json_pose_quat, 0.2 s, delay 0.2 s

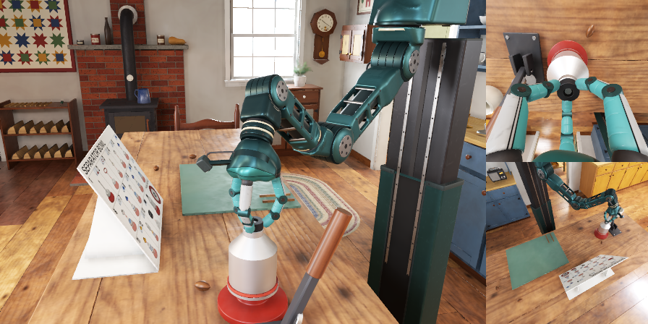R 643 156 193, 0 0 -100, -78 -63 0, 30, tips 0 -22 151, 21 12 152, -20 12 152. Base. Camera 1014 709 525, -51 -81 -31, -85 53 0
{"arm": {"position": [0.643, 0.156, 0.193], "rotation": [0.000, 0.902, -0.432, 0.000], "gripper": 0.030, "thumb": [0.000, -0.022, 0.151], "index": [0.021, 0.012, 0.152], "middle": [-0.020, 0.012, 0.152]}, "base": [0.000, 0.000, 0.000]}

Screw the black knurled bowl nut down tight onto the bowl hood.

{"arm": {"position": [0.641, 0.155, 0.193], "rotation": [-0.002, 0.854, -0.520, 0.000], "gripper": 0.015, "thumb": [0.000, -0.008, 0.145], "index": [-0.001, -0.001, 0.140], "middle": [0.001, -0.001, 0.139]}}
